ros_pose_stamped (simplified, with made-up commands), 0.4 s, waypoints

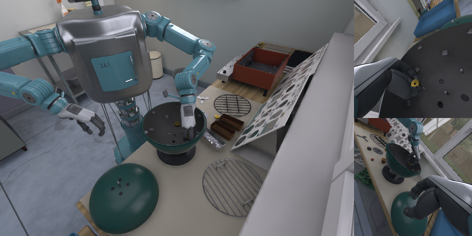R 479 -139 1003, 6 8 -99, 54 84 10, 33, tips 15 23 124, 23 71 125, 7 71 125. L 584 197 934, 0 0 -100, -97 26 0, 16, tips 15 -30 124, 25 -61 125, 6 -62 124. Base. Camera 1033 8 1492, -69 23 -68, 37 93 -5
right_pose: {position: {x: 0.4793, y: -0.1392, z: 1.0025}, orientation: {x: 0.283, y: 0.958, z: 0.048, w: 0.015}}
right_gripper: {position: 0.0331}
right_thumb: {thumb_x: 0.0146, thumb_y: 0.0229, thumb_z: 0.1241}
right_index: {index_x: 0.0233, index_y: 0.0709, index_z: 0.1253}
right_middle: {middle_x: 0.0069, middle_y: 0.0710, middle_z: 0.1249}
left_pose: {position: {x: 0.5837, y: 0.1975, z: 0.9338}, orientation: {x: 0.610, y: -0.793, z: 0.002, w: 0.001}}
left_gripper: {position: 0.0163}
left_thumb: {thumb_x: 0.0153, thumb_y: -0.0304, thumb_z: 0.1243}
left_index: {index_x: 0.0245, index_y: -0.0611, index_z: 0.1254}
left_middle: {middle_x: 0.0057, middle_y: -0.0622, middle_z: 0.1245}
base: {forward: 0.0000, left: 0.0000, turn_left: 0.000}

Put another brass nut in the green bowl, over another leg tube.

right_gripper: {position: 0.0328}
right_thumb: {thumb_x: 0.0147, thumb_y: 0.0228, thumb_z: 0.1241}
right_index: {index_x: 0.0233, index_y: 0.0712, index_z: 0.1253}
right_middle: {middle_x: 0.0069, middle_y: 0.0711, middle_z: 0.1248}
left_pose: {position: {x: 0.5843, y: 0.1968, z: 0.9087}, orientation: {x: 0.610, y: -0.793, z: -0.001, w: 0.007}}
left_gripper: {position: 0.0017}
left_thumb: {thumb_x: 0.0173, thumb_y: -0.0493, thumb_z: 0.1183}
left_index: {index_x: 0.0222, index_y: -0.0511, index_z: 0.1220}
left_middle: {middle_x: 0.0057, middle_y: -0.0545, middle_z: 0.1210}
base: {forward: 0.0000, left: 0.0001, turn_left: 0.000}
